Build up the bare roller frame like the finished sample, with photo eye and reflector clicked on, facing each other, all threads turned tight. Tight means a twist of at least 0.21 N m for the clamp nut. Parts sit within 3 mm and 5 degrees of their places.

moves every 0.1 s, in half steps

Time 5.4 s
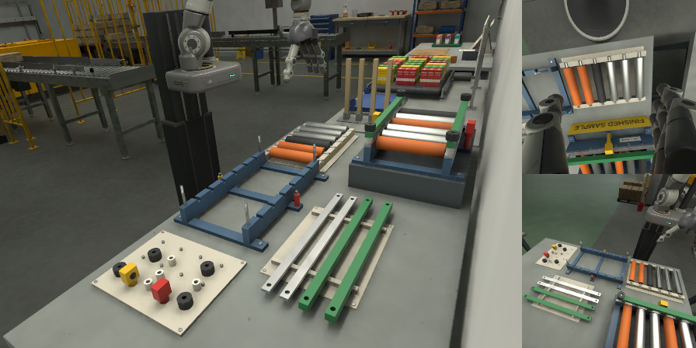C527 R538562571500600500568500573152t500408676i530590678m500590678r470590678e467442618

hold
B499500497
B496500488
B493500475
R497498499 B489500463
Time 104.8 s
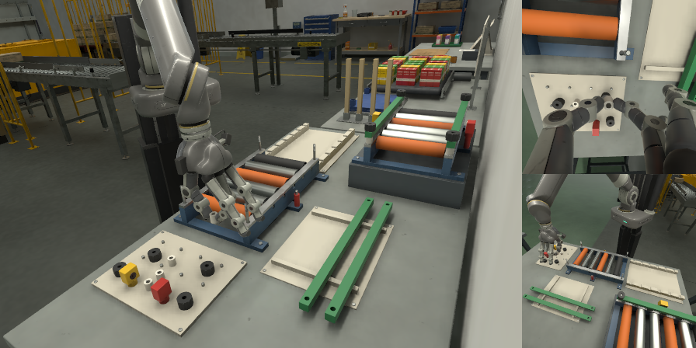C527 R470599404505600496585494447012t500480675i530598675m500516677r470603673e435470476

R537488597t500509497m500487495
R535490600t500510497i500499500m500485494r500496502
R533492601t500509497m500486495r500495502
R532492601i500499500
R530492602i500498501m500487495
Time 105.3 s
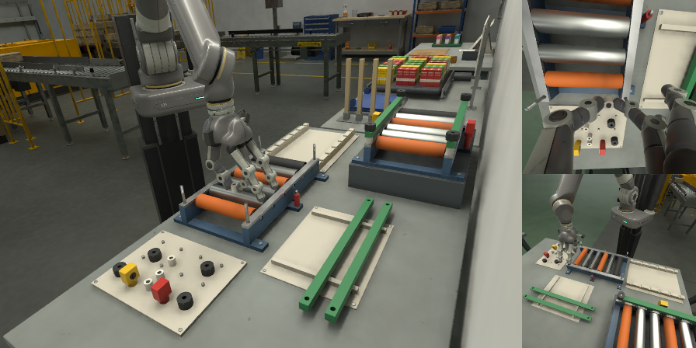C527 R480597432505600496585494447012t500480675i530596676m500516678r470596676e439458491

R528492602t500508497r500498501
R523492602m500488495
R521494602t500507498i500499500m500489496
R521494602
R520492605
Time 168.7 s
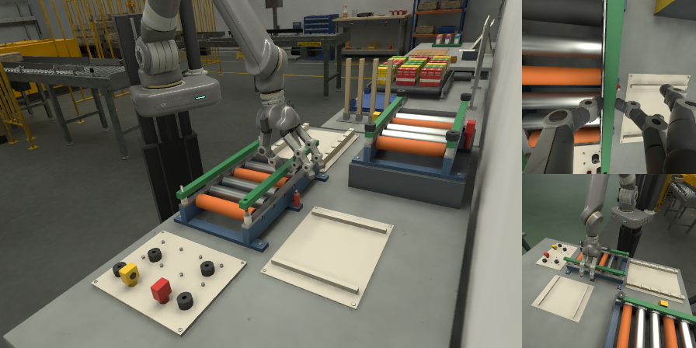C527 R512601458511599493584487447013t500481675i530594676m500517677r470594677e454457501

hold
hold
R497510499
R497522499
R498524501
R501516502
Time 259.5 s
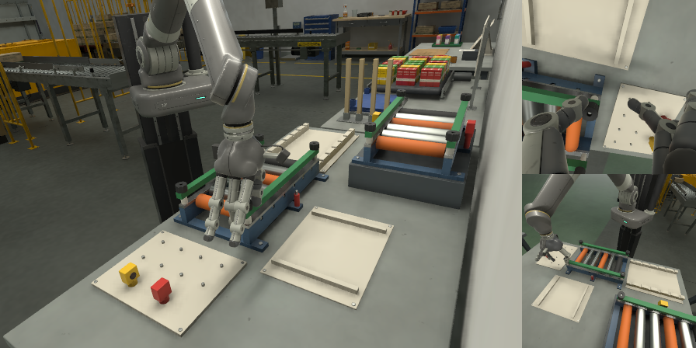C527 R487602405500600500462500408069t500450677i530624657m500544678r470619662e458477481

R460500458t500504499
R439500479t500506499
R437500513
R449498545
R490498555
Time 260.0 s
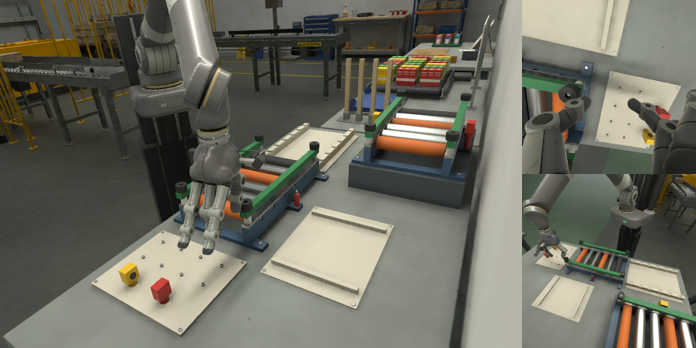C527 R475602404500600500461500408063t500457676i530624657m500544678r470619662e452474480

R522502550t500498500
R541502531
R552500511t500496501
R556498485
R545500471
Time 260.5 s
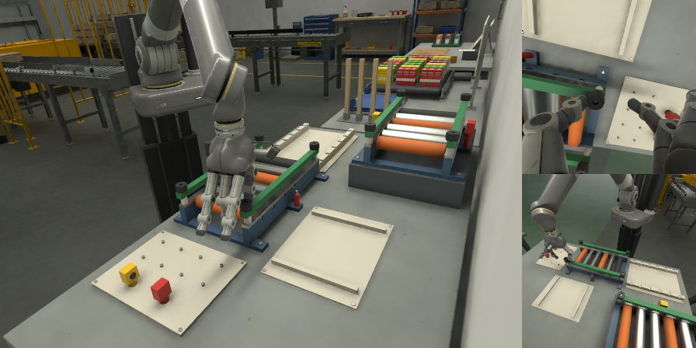C527 R483602411500600500462500408068t500452676i530624657m500544678r470619662e456473483

R515500508494502502500
R494498554490500503500
R492498555492500502500t500502500
R498500521
hold
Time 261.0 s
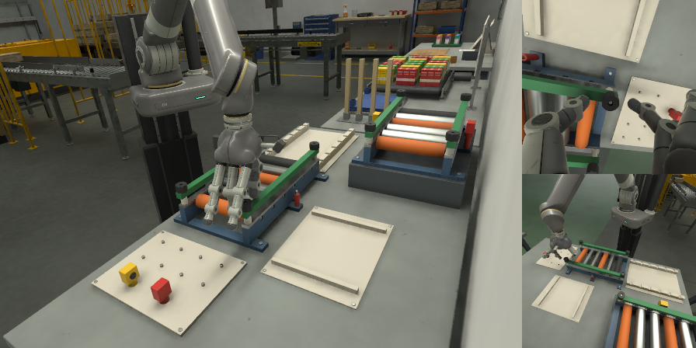C527 R486602417498600495461495408066t500454676i530624657m500544678r470619662e459469489

hold
Rt500505500m500496500
Rt500512500m500488500
Rt500512500m500488500
Rt500513500m500487500
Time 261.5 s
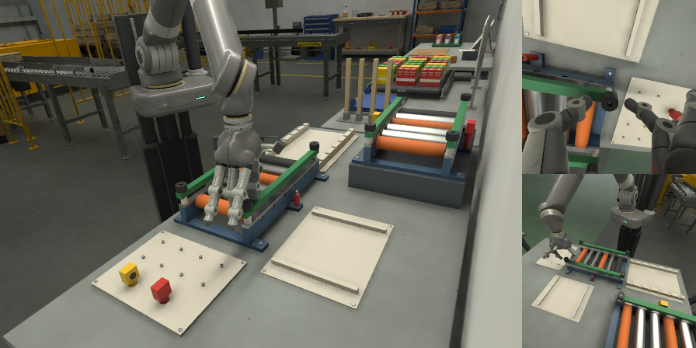C527 R486602417498600496461496408051t500461676i530624657m500535678r470619662e458469489

Rt500513500m500487500
Rt500513500m500487500
Rt500504499m500495499
Rt500511496i500495504m500484494r500503498
Rt500517493i500493506m500474488r500499501
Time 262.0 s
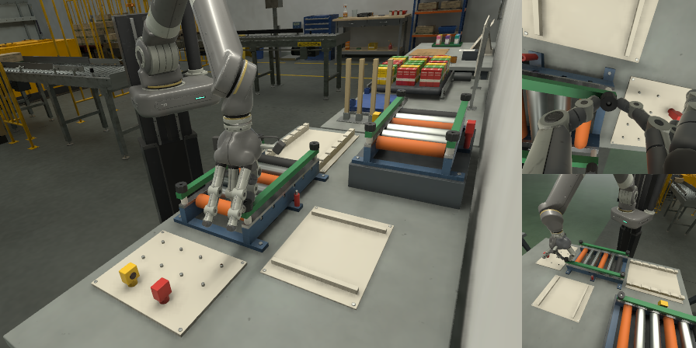C527 R486602416498600496461495408026t500473676i530624657m500523678r470619662e459469489

Rt500519493i500493506m500471487r500495504
Rt500520492i500492506m500470486r500492506
Rt500520492i500492506m500468485r500492506
Rt500520492i500492506r500493505
Ri500492505r500493505
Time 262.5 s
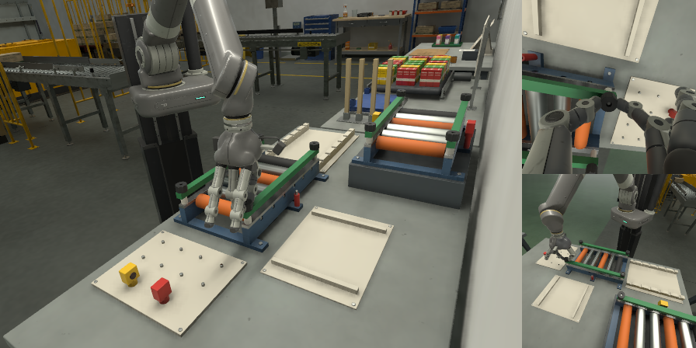C527 R486603416498600495461495408021t500476675i530612667m500521677r470611668e459469489

R500498500500506500500i500492505
R500498500500534500500i500492505r500497502
R500498500500562500500i500492505r500500499
R500498500498576501500
R500498500498578501500i500496502r500499500
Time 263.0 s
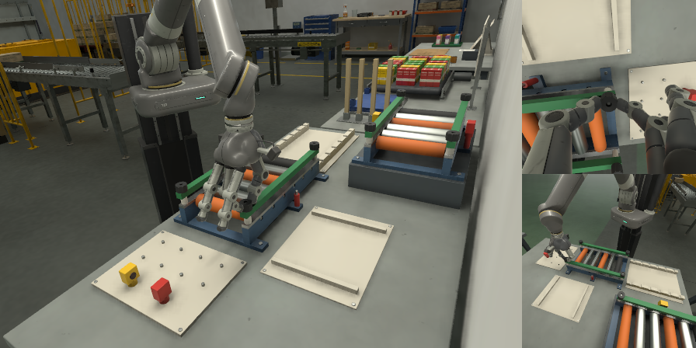C527 R486603416496600496429495430021t500476675i530601674m500521677r470606671e463471491

R500498500500578500500i500499500r500494503
R500498500500574500500r500492505
R500498500500546500500i500499500r500493504
Ri500497501r500495502
R500498500
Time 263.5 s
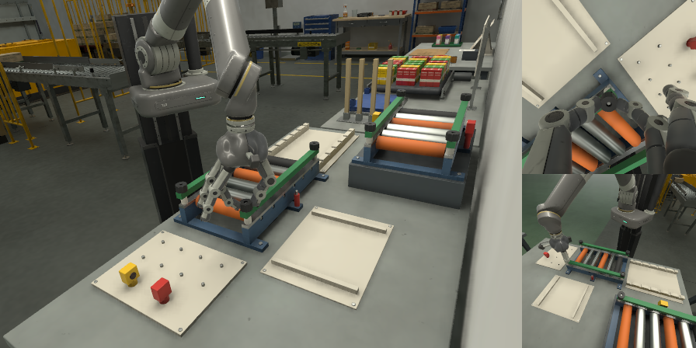C527 R486603416495600499404495473021t500476675i530598675m500521677r470598675e469473493

Ri500497501
Rr500497501
hold
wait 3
R500496500500524500500
R500496500500546500500
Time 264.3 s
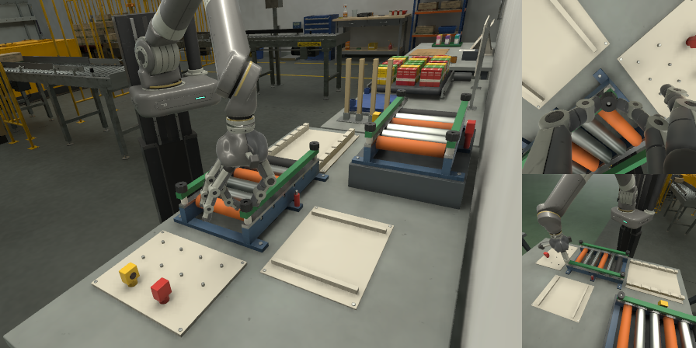C527 R486603416495600499402495479021t500476675i530595676m500521677r470595676e470474494

R500498500500554500500
R500496500500550500500
R500496500500532500500
hold
hold
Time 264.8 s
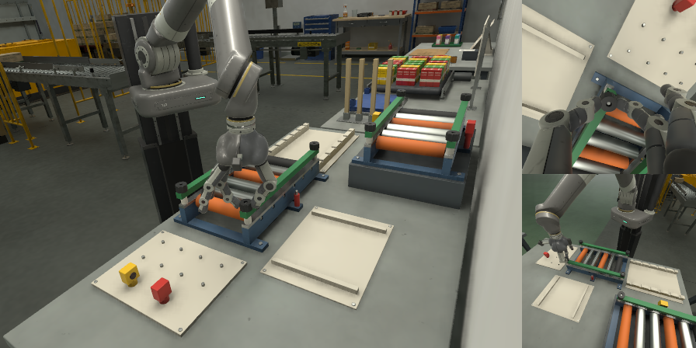C527 R486603416495600501401495512021t500476675i530595676m500521677r470594676e473476495

Rt500515495m500475490
Rt500505498m500491497
Rt500499500m500501500
Rt500498500m500502500
Rt500497500m500503500
Rt500496500m500503500
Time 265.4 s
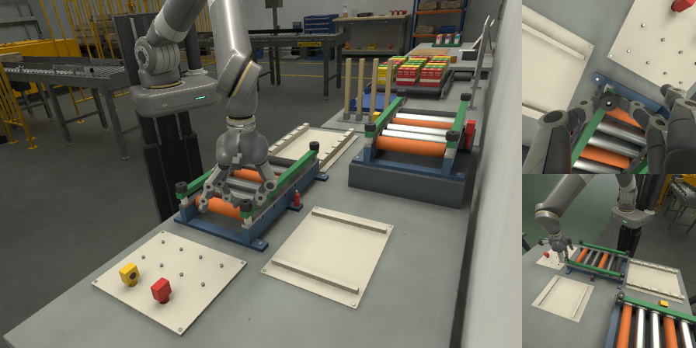C527 R486602416495600500401495512027t500473675i530595676m500524678r470594676e473476495

Rt500494500i500514493m500505500r500514493
Rt500496500i500520489r500517491
Ri500522486r500517490
Ri500516489m500502500r500516489
R498498501i500511491r500514490
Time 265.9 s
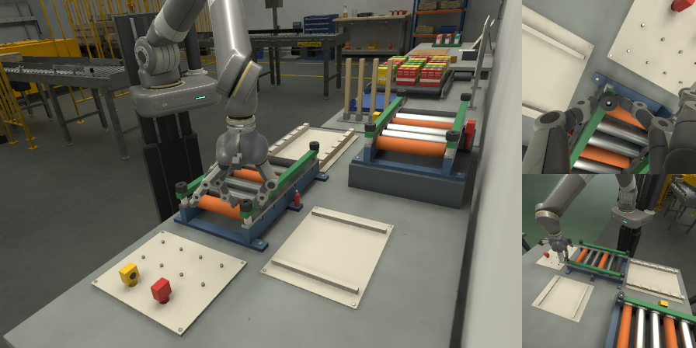C527 R486602416495600501401495513037t500469675i530619662m500529678r470616664e473476495

R497480499i500507494r500511492
R494464495i500503497r500506495
R478466476500494500500i500505496
R457482455501482502500i500505496
R440496437501460504500i500505496r500502498
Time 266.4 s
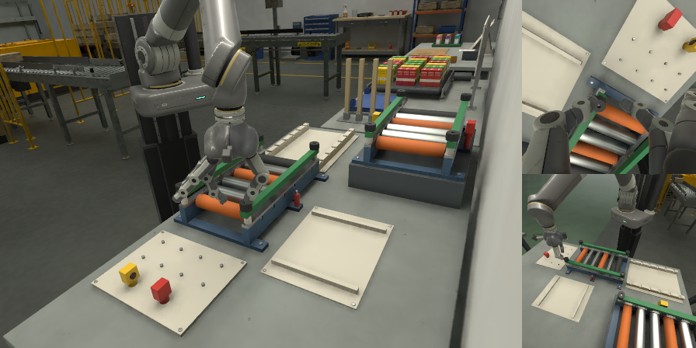C527 R479596410494600500400494502037t500469675i530624658m500529678r470622659e469474493

R434504429500438506500i500501499
R432506429500426506500r500503497
R434506430502422508500
R434510430502422508500
R435514432502422508500
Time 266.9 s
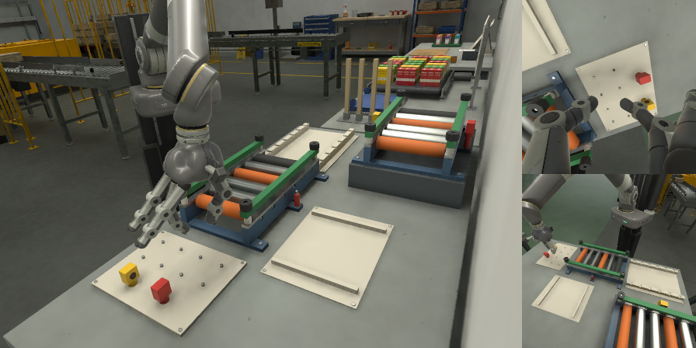C527 R461598390488599496424489436037t500469675i530624657m500529678r470622659e458479479

R435516432505422509500
R437522434505424511500
R440536437503434510500
R447548445502448508500
R463548463501470504500
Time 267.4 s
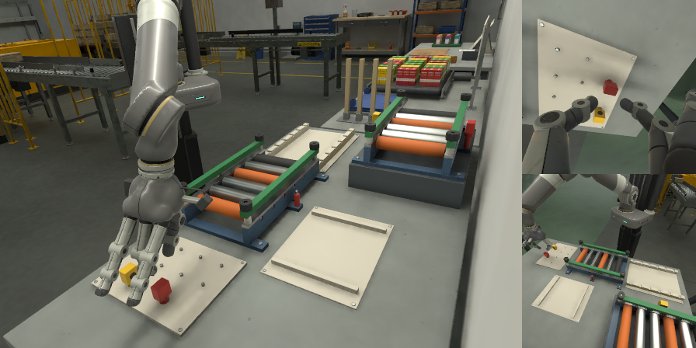C527 R444607374484598493475489404037t500469675i530624657m500529678r470622659e446490466

R484540482
R496522495498498501500
hold
hold
R502514499t500496500m500504500
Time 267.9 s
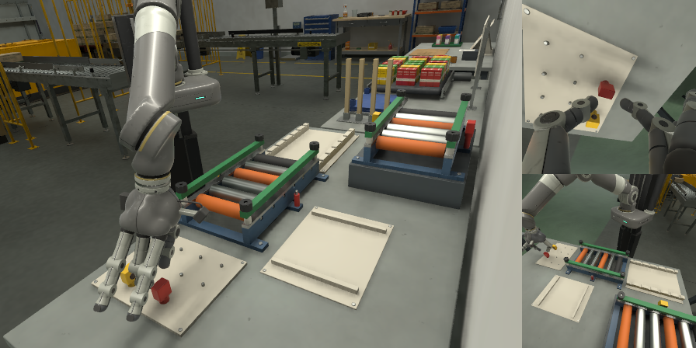C527 R443612373483598492478488403037t500469675i530624657m500530678r470622659e445494463

R502530499498496501500
R503538501
R501534502
R500528500
R499520498
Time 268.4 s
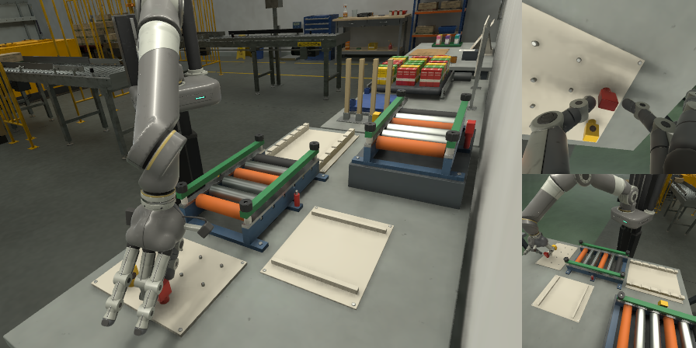C527 R443621373483598491479488403045t500465675i530624657m500533678r470622659e446499462

R500512500
hold
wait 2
Rt500503500m500496500r500503497
Rt500511500m500488500
hold
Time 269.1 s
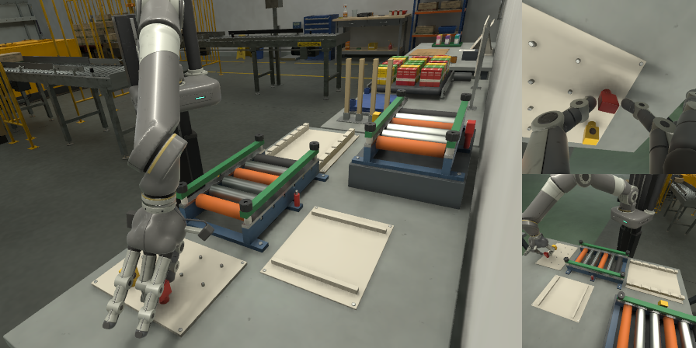C527 R443622373483598491479487403039t500467675i530624657m500530678r470622660e446500461

Rt500502500m500496499r500502498
Rt500508498i500497503m500486495r500500499
Rt500516494i500493506m500473489r500497503
R500496500t500522492i500493506m500468486r500494505
R500480500i500492506m500471487r500493505
